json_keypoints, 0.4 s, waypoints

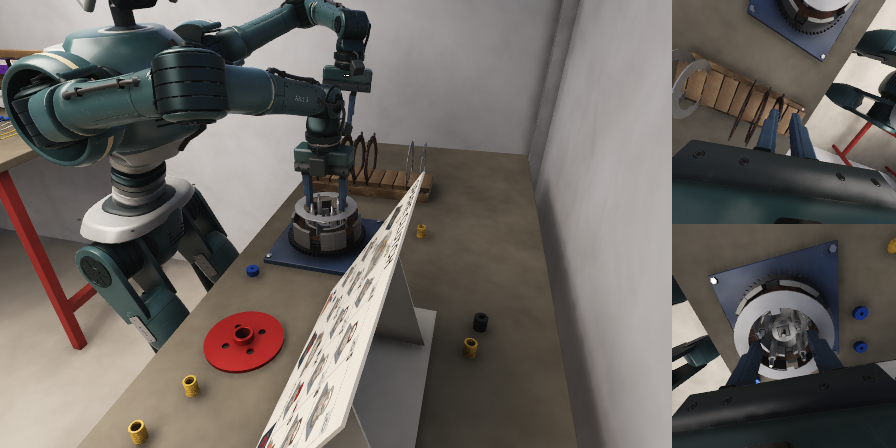R 422 -1 102, 0 -1 -100, 100 1 0, 61. L 395 225 202, -8 -11 -99, -96 -26 11, 17. Base. Camera 689 -748 531, -27 81 -52, 95 30 -3
{"right": {"points": [422.2, 0.7, 222.3, 381.3, -1.1, 102.5, 462.1, -0.5, 102.1]}, "left": {"points": [404.9, 237.9, 321.1, 377.8, 220.1, 204.1, 412.9, 229.6, 200.2]}, "base": [0.0, 0.0, 0.000]}

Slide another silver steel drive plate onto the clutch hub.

{"right": {"points": [421.4, 0.5, 197.8, 378.5, -0.8, 78.0, 463.4, -0.2, 77.7]}, "left": {"points": [384.7, 279.9, 286.4, 366.2, 279.6, 166.5, 402.8, 280.1, 166.4]}, "base": [0.1, 0.0, 0.000]}
